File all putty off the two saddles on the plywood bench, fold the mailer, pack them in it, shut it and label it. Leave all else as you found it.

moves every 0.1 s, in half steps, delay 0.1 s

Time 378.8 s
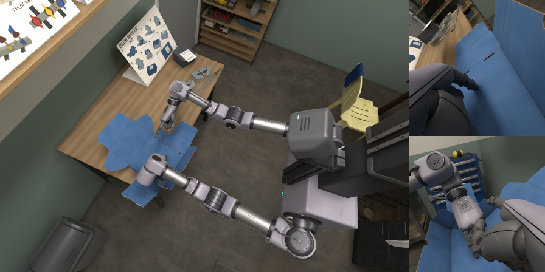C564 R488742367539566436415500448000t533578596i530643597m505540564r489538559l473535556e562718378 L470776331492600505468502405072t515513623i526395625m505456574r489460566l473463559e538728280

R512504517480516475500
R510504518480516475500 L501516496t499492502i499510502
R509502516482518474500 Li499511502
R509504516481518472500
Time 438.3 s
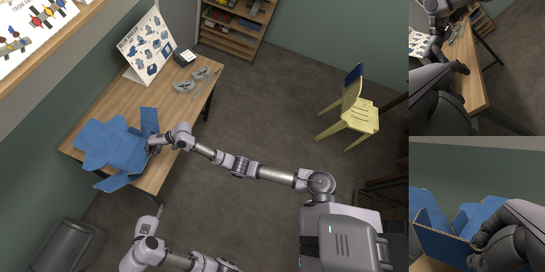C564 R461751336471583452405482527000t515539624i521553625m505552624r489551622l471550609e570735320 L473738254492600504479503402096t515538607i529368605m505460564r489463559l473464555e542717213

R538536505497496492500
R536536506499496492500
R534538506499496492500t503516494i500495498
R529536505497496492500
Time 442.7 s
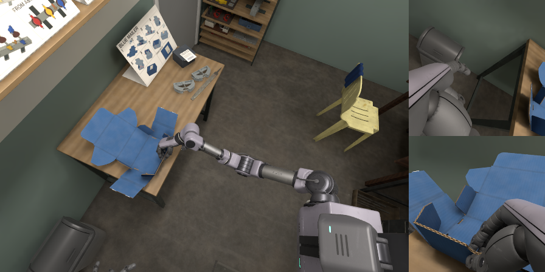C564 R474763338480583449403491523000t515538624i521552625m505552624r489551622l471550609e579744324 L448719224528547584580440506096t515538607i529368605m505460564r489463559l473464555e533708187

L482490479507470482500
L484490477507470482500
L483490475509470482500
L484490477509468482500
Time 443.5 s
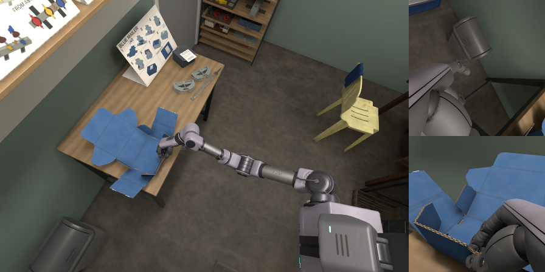C564 R474763338480583449403491523000t515538624i521552625m505552624r489551621l471550609e579744324 L439714214496532595551419529096t515538607i529368605m505460564r489463559l473464555e532706183

L486488476509470484500
L486486476509468484500
L486486478507468484500
Rt504517494i500497499r500495497 L489486482508470486500
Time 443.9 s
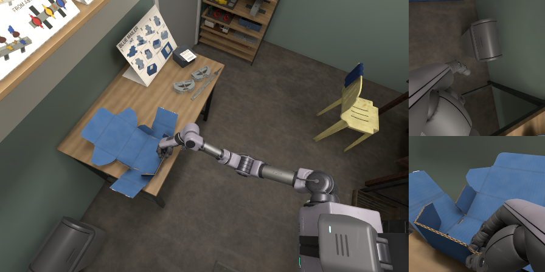C564 R474763338480583449403491523000t515538624i521552625m505552624r489551621l471550609e579744324 L435712209477527594532411533096t515538607i529368605m505460564r489463559l473464555e532705182

L492492487506482491500
hold
Rr500496498
hold
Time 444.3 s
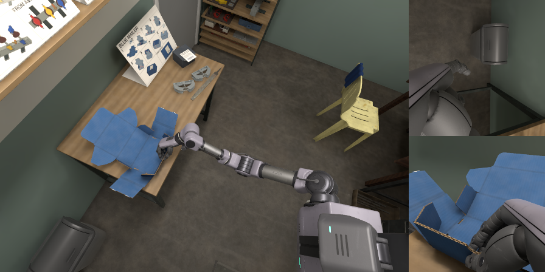C564 R474763338480583449403491523000t515539624i521553625m505552624r489550621l471550609e579744324 L432710206466525591521408533096t515538607i529368605m505460564r489463559l473464555e532703182

hold
hold
L500500502
hold
L500500502
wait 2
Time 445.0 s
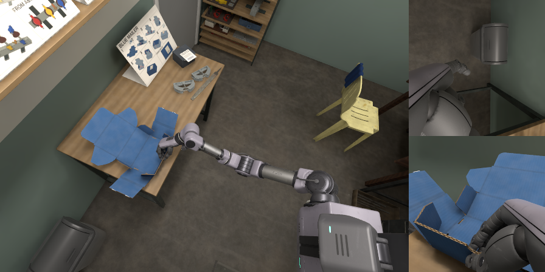C564 R474763338480583448403491523000t516539624i521553625m505552624r489551621l471550609e579744324 L432710206466525591521408533096t515538607i529368605m505460564r489463559l473464555e532703182

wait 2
R498500498 B500500499
R497500496500498500500 B501501497
R497500492t502516493m500497498r500497498 B502502496
R496500491500498498500 B502503495
R494500489500498498500 B502503493
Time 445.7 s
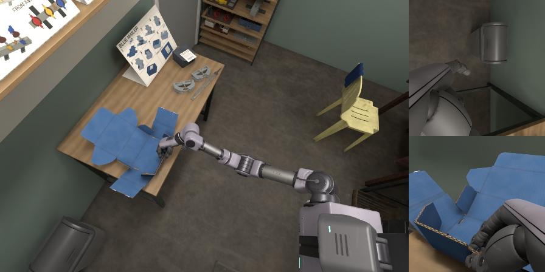C564 R474763338480583448403491523000t515539624i521553625m505552624r489551621l471550609e579744324 L432710207467525591521408533096t515538607i529368605m505460564r489463559l473464555e531703182

R494500489500496500500 B502503491
R493500487500496500500 B503504490
R492500483500496500500 B504505489
R491500479500496500500 B504505488
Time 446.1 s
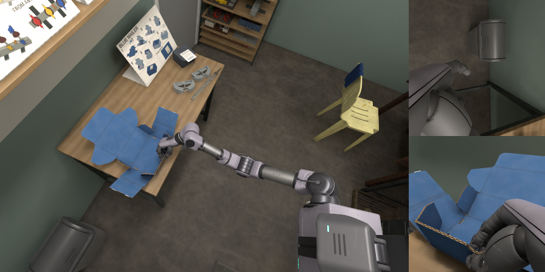C564 R474763338480583448403491523000t515539624i521553625m505552624r489551620l471550609e578743323 L430710211469525592522408532096t515538607i529368605m505460564r489463559l473464555e528703184

R491500479500494500500 B504506487
R491500479500494498500 B504506486
R490500476500494498500 L502500500 B505507485
R487500474500494500500 B506507484
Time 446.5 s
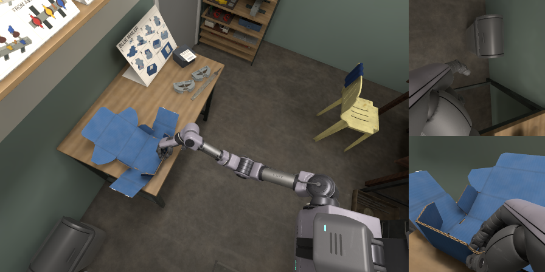C564 R474763338481583448403491522000t515539624i521553625m505552624r489551620l471550609e578742320 L427710217473525593523408532096t515538607i529368605m505460564r489463559l473464555e524703186

R487500475500494500500t503516494i500496498r500498499 B506507483
R488500472500492500500 B506508481
R487500470500492500500 B506509480
R486500469500492500500 B506509480
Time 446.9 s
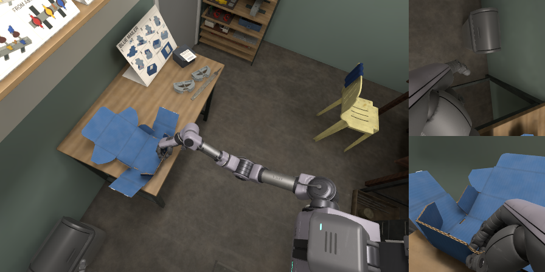C564 R474763338480583448403491522000t515539624i521553625m505552624r489551620l471550609e576741318 L423710226478525594525408530096t515538607i529368605m505460564r489463559l473464555e519704189

R485500469500492500500 B507509480
R486500467500492500500 B507509478
R484500468500492500500 B507509478
R484500465499490498500 B507510477
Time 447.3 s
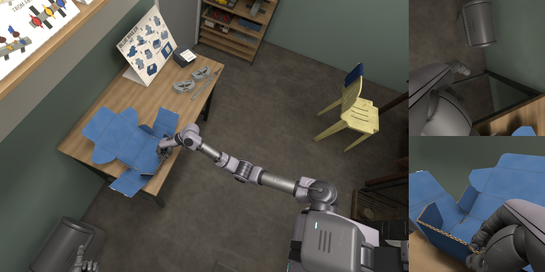C564 R474763338480583448403491523000t515539624i521553625m505552624r489551620l471550609e575740315 L420710236484525595527408529096t515538607i529368605m505460564r489463559l473464555e512704193

R486500465499490498500 B508510477
R484500463500492500500 B508510477
R484500464500492500500 B508510476
R484500466502490499500 B508510476
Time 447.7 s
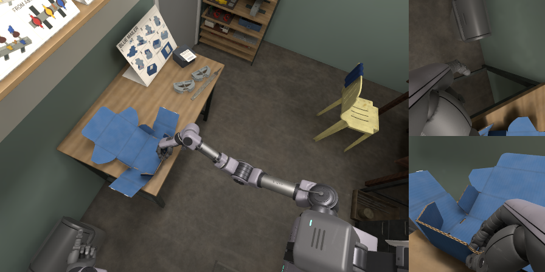C564 R474763338480583448403491523000t515539624i521553625m505552624r489551620l471550609e573738312 L416710248491525596529408527096t515538607i529368605m505460564r489463559l473464555e506704199

R484500463502490499500 B508511475
R483498464500490500500 B508511476
R484502461499490498500 L500500500 B508511476
R484502463499490498500 B508510476
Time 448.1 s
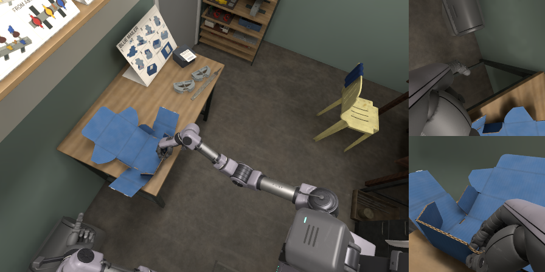C564 R474763338480584449403491523000t515539624i521553625m505552624r489551620l471550609e571736310 L414710260498525597531408524096t515538607i529368605m505460564r489463559l473464555e499704205

R483500464500490500500 B508510475
R483498466500490500500 B508510476
R484500465500492500500 B507510477
R486500464500492500500 B507510477
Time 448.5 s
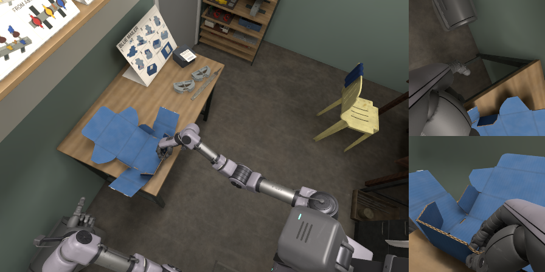C564 R474763338481584449403491523000t515539624i521553625m505552624r489551620l471550609e570734308 L412710273505525597532408522096t515538607i529368605m505460564r489463559l473464555e493704211

R485502464499490498500 B507510477
R485500466499490498500 B508510477
R484498469500492500500 B507509478
R487500470500492500500 B507509479
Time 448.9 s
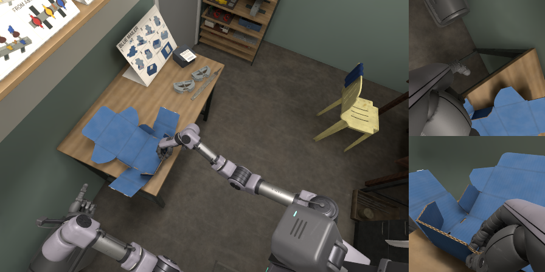C564 R474763338481583448403492523000t515539624i521553625m505552624r489551620l471550609e568732305 L411710285512525596534408520096t515538607i529368605m505460564r489463559l473464555e488704218

R489502470500492500500 B507509480
R486500470500492500500 B506508481
R487500472500492500500 B506508482
R490500474499494499500 B506508483
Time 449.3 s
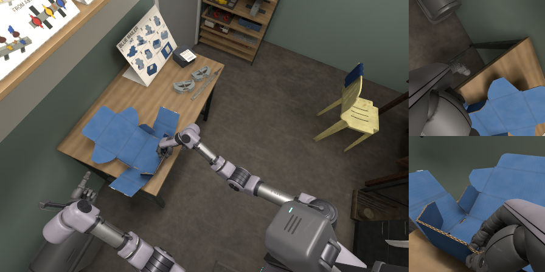C564 R474763338480584449403491523000t515539624i521553625m505552624r489551620l471550609e567732304 L411710296518525595535408518096t515538607i529368605m505460564r489463559l473464555e484704224

R490502474499494499500 B505507483
R487500477500494500500 B505506485
R492502480500494500500t502516494m500496499r500499500 B505506486
R492500480500494500500 B504506487
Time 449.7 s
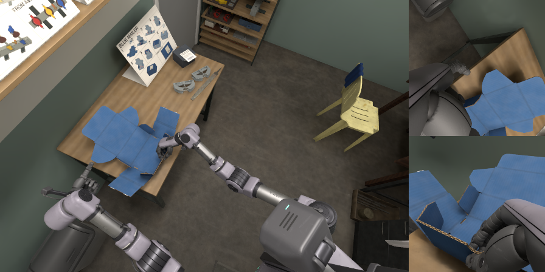C564 R474763338480583449403491523000t515539624i521553625m505552624r489551620l471550609e565731303 L412710305523525594536408516096t515538607i529368605m505460564r489463559l473464555e480704229

R490498482 B503505488
R493500485500496500500 B503505489
R496502487 B503504490
R494500489499496499500 B503503492
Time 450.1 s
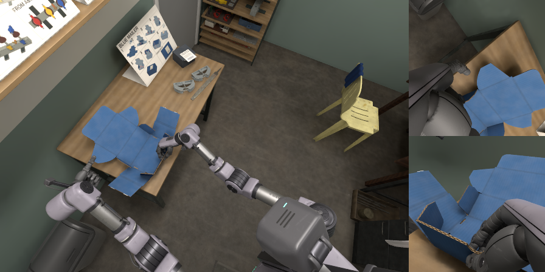C564 R474763338480583449403491523000t515539624i521553625m505552624r489551621l471550609e564730302 L413710311526525593536408514096t515538607i529368605m505460564r489463559l473464555e478704233

R495500490 B503503494
R497500492 B502503495
R497500492500498500500 B501502496
B500501497
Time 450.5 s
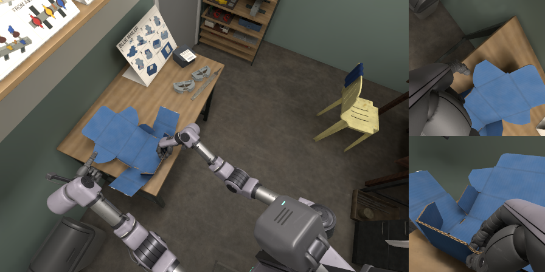C564 R474763338480583448403491523000t515539624i521553625m505552624r489551621l471550609e564730301 L413710315528525593537408514096t515538607i529368605m505460564r489463559l473464555e477704235

hold
R500500500
hold
hold
hold
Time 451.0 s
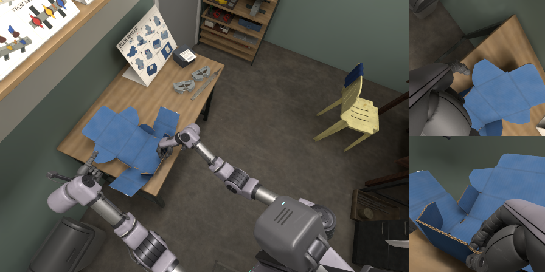C564 R474763338480583448403491523000t515539624i521553625m505552624r489551621l471550609e564730301 L413710316529525592537408513096t515538607i529368605m505460564r489463559l473464555e477704236

L500502500
R500498500e500508500 L500508500e500508500
Re499516499 L500518500e500518500
Re497522500 L500524500e500524500
Re497524500 L500528500e500528500
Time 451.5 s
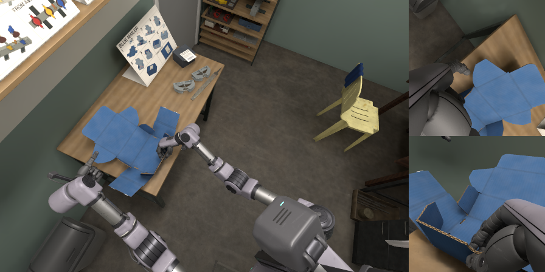C564 R474763338480583449403491523000t515539624i521553625m505552624r489551621l471550609e564732301 L413712316529525592537408514096t515538607i529368605m505460564r489463559l473464555e477706236

Re496528502 L500534500e500534500
Re496528502 L501536499e500538500
Re496528502 L500538500e500538500
Rt502516494i500496499m500495497r500498499e496526502 L500538500e500538500
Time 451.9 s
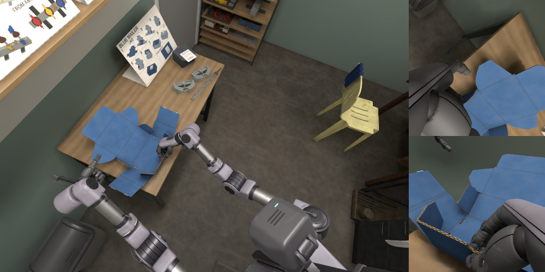C564 R474763338480583449403491523000t515539624i521553625m505552624r489551621l471550609e563738301 L413719316529525592537408514096t515538607i529368605m505460564r489463559l473464555e477713236

Re497526503 L500536500e500536500
R500500500e497522503 L500532500e500534500
Re497518503 L500526500e500528500
R500502500e497514503 L500522500e500522500
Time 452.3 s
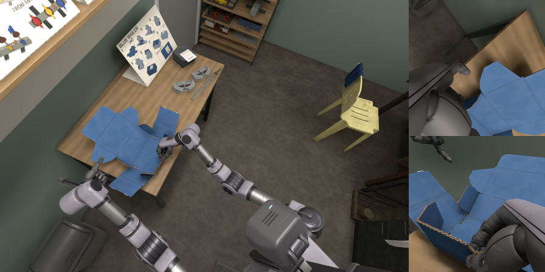C564 R474763338480583448403491523000t515539624i521553625m505552624r489551621l471550609e562743302 L413727316529525592537408513096t515538607i529368605m505460564r489463559l473464555e477721236

Re499510501 L500516500
hold
hold
hold
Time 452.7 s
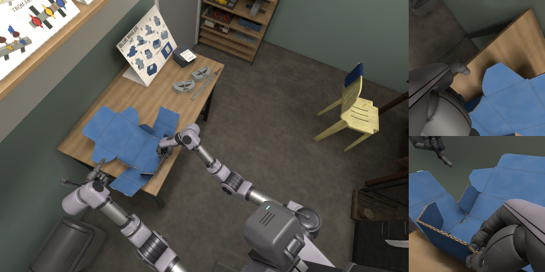C564 R474763338480583448403491523000t515539624i521553625m505552624r489551621l471550609e562746302 L413730316529525592537408513096t515538607i529368605m505460564r489463559l473464555e477724236

hold
R500504500t502520492i500493498
R500506500t504532484i499487495m500491496r500497499
Rt506537478i499483492m500490494r500496498
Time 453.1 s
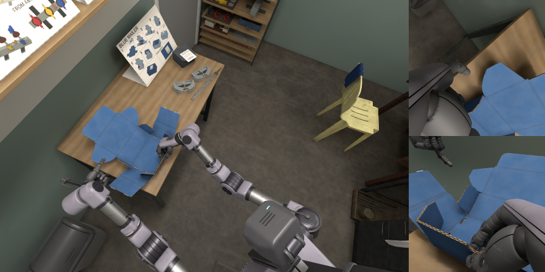C564 R474764338480583448403491523000t515539624i521553625m505552624r489551621l471550609e562746302 L413730316529525592537408513096t515538607i529368605m505460564r489463559l473464555e477724236

Rt506538478i499482492m500489494
Rm500488494l500499500
hold
hold
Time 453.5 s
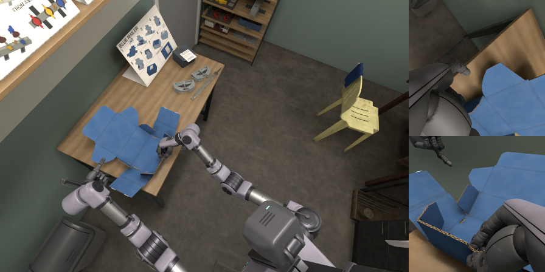C564 R474764338480583448403491523000t515540624i521553625m505552624r489551620l471550609e562746302 L413730316529525592537408513096t515538607i529368605m505460564r489463559l473464555e477724236

hold
R501502499
hold
R501502499
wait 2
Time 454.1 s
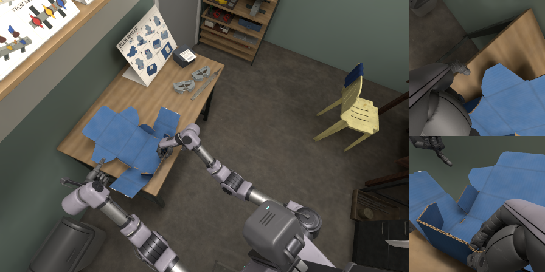C564 R474764338480583448403491523000t515540624i521553625m505552624r489551620l471550609e562746302 L413730316529525592537408513096t515538607i529368605m505460564r489463559l473464555e477724236

R501504499
R501508499
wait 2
R501508499
R501510499
hold
R501510499
